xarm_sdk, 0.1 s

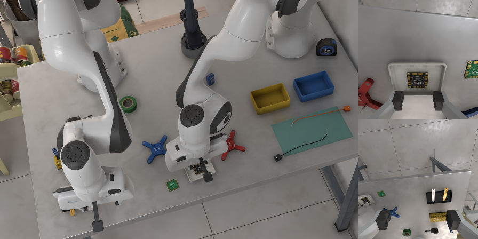R 694 -360 1088, 0 0 -100, 0 -100 0, 80. L 515 -71 894, 0 -1 -100, 20 -98 1, 42. Camera 1377 -111 2466, -55 0 -83, 15 98 -10
right.set_servo_cartesian([694.4, -360.2, 1088.2, -180.0, 0.0, 0.0])
right.set_gripper_position(850)
left.set_servo_cartesian([514.9, -71.1, 893.6, 179.7, -0.1, 11.8])
left.set_gripper_position(444)

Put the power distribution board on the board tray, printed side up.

right.set_servo_cartesian([694.4, -360.3, 1088.4, -180.0, 0.0, 0.0])
left.set_servo_cartesian([515.0, -71.1, 932.5, 179.8, 0.0, 11.8])
left.set_gripper_position(848)
